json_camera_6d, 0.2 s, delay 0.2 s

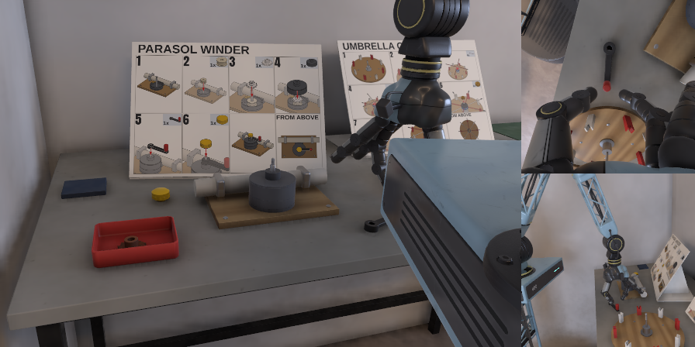R 245 12 778, -4 94 35, -64 -30 71, 37, tips 0 -31 176, 30 125 157, 0 29 178, -30 122 160. Camera 1139, 2 -93 -36
{"arm": {"position": [0.245, 0.012, 0.778], "rotation": [-0.768, 0.192, -0.611, -0.639, -0.296, 0.710], "gripper": 0.037, "thumb": [0.000, -0.031, 0.176], "index": [0.030, 0.125, 0.157], "middle": [0.000, 0.029, 0.178], "ring": [-0.030, 0.122, 0.160]}}

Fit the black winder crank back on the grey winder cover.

{"arm": {"position": [0.243, 0.043, 0.791], "rotation": [-0.760, 0.199, -0.619, -0.649, -0.291, 0.703], "gripper": 0.027, "thumb": [0.000, -0.028, 0.176], "index": [0.030, 0.124, 0.157], "middle": [0.000, 0.026, 0.178], "ring": [-0.030, 0.125, 0.157]}}
